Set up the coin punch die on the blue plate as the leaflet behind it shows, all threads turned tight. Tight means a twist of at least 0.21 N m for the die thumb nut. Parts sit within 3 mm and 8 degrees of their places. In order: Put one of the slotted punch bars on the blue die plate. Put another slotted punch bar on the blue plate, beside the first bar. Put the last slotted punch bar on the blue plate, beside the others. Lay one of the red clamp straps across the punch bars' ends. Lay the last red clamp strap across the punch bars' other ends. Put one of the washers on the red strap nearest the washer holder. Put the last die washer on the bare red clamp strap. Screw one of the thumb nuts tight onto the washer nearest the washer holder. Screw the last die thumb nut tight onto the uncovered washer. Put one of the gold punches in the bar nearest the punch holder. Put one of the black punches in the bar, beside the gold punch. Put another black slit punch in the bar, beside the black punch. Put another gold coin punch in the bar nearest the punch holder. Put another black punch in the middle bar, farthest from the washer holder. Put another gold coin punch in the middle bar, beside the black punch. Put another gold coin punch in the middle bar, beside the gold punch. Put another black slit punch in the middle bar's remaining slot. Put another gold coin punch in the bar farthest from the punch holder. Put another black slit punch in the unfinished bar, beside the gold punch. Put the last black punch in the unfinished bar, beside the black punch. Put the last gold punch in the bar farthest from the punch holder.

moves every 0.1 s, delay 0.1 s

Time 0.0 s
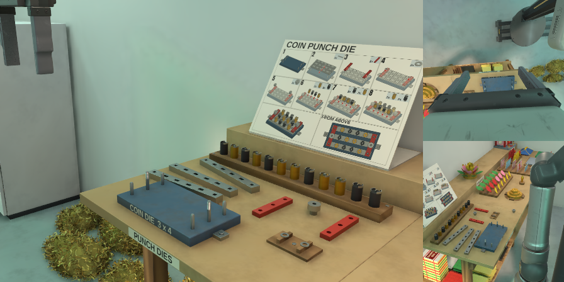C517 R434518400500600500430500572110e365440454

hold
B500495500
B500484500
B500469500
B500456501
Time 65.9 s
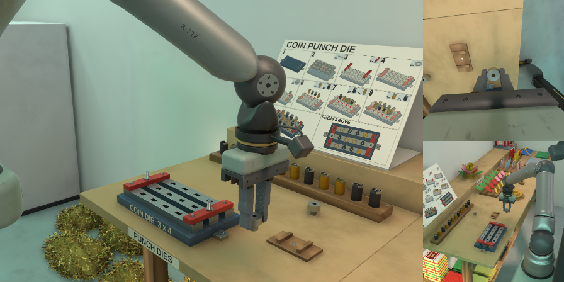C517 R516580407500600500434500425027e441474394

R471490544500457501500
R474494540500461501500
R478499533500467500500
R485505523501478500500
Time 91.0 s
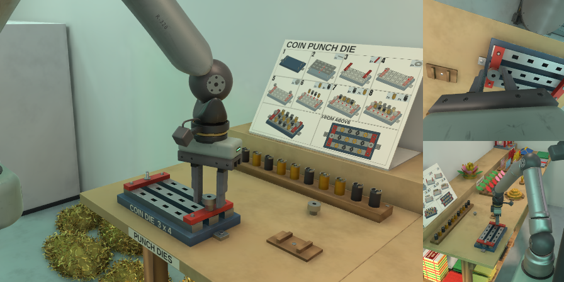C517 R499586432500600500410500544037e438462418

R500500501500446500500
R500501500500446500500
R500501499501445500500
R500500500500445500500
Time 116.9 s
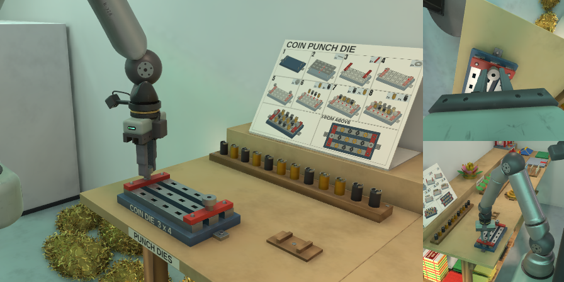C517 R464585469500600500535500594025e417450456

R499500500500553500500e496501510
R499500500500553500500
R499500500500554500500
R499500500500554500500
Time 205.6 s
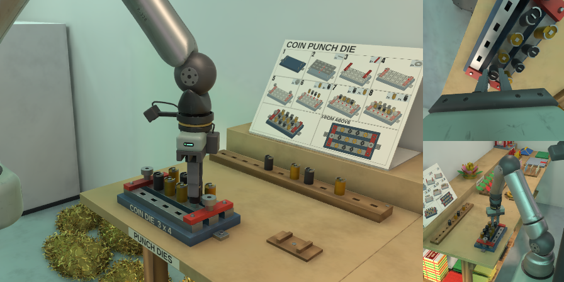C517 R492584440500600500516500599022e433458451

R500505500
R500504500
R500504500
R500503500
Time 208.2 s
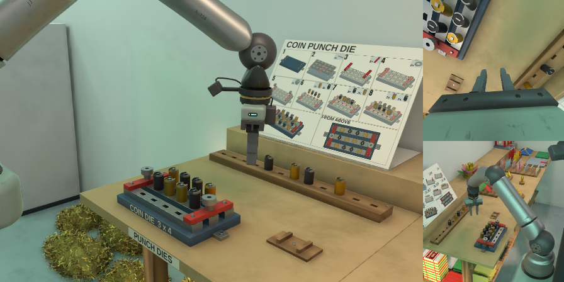C517 R524576467499600500515500599030e445474465

R539508531
R539508531
R536508529
R531508525
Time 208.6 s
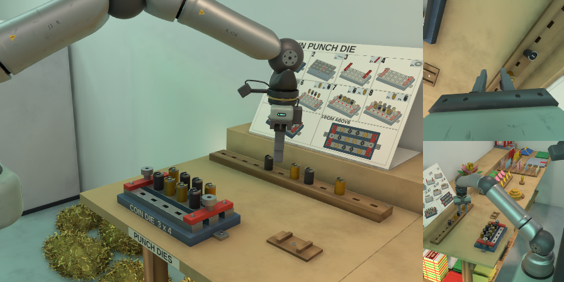C517 R541579481499600500515500599030e456492469

R523508518
R515507511
R508504505
R503501503
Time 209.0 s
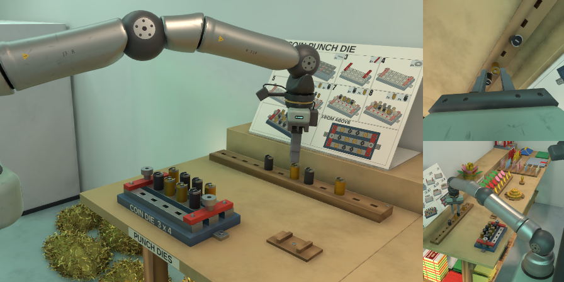C517 R551583489499600500515500599030e464511468

hold
hold
R500506500
R500512500
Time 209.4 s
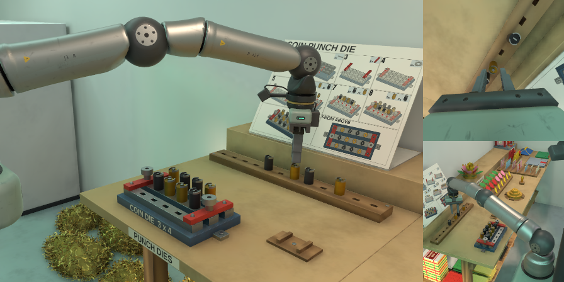C517 R551583490500600500515500599030e465513468

R500514500
R501513501
R500510501
R500507500
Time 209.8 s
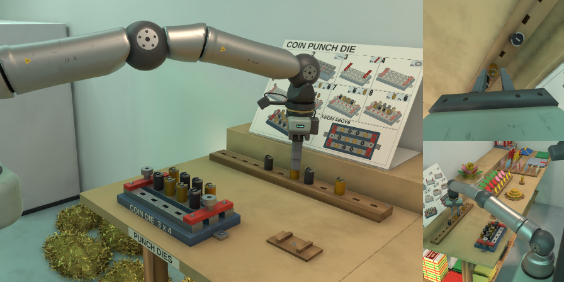C517 R551588490500600500515500599030e465516468

hold
hold
R500500500
hold
R500500500500499500470
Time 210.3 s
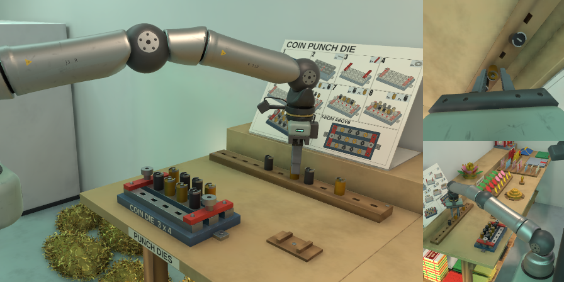C517 R551590490500600500515500599030e465516468

hold
hold
hold
R500498500
R500488499
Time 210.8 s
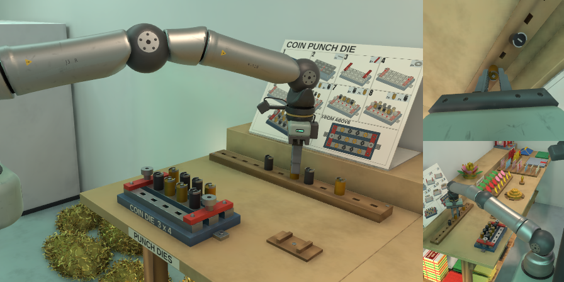C517 R551590490500600500514500599022e465516468

R500477499
R498470499
R495468498
R483470493
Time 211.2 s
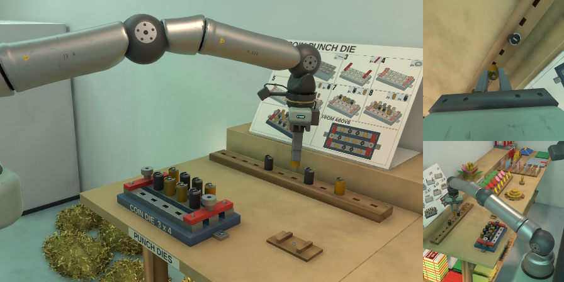C517 R551580490500600500514500599022e464512468

R471475489
R462480486
R456485483
R452489481e464450501
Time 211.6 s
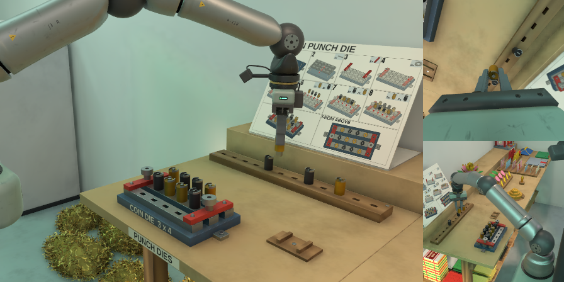C517 R538570484500600500514500599022e454489469

R451492481
R451495482
R451496481
R452497481
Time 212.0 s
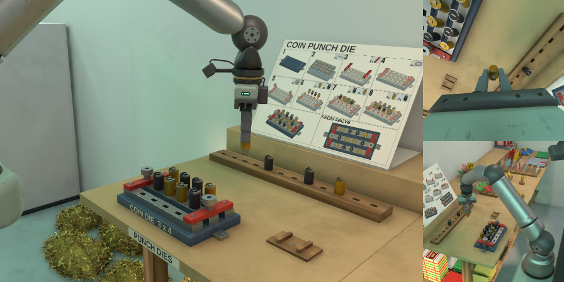C517 R519567477500600500514500599022e438468468

R452499481500501501500
R451501481
R451502481
R452503481499500500500
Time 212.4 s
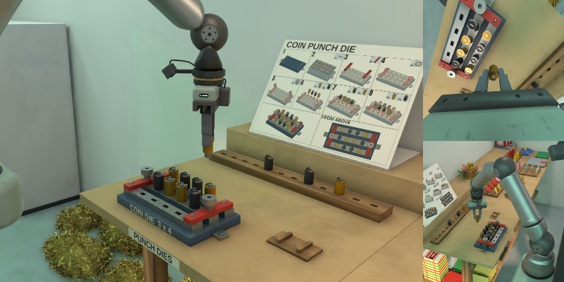C517 R495567467500600501515499599022e424456462

R452505481
R452509482
R454512482
R462517485
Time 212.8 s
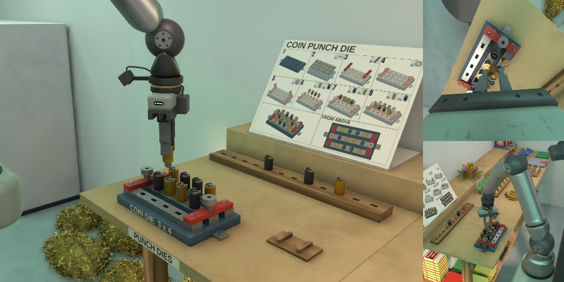C517 R477569459501600500515500599022e412447455

R471522489
R483523494
R494520497
R500512499
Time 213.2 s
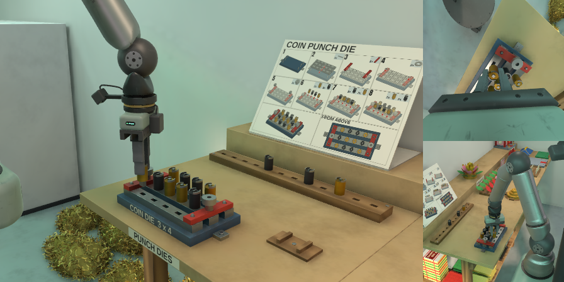C517 R464578454500600500515500599022e410446453

R500505500
hold
hold
hold
hold
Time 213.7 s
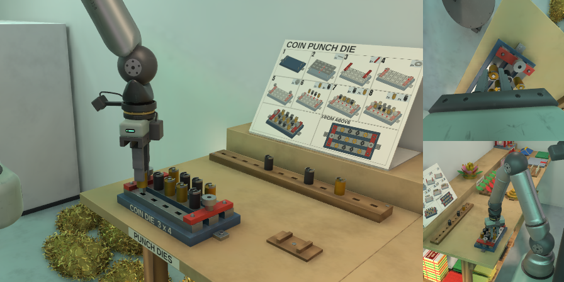C517 R464582454500600500515500599022e413448454

R500501501
R500503501
R500504500
R500505500
R499505500
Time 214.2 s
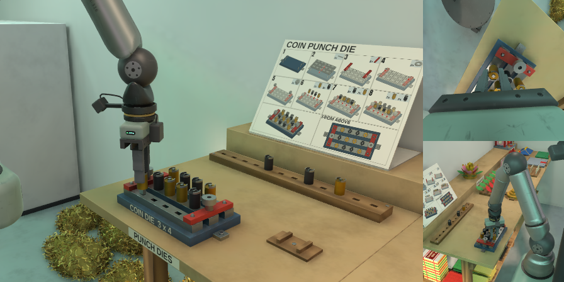C517 R464583454500600500515500599022e414448455

R499504500
R500504500
R500505500
R500505500
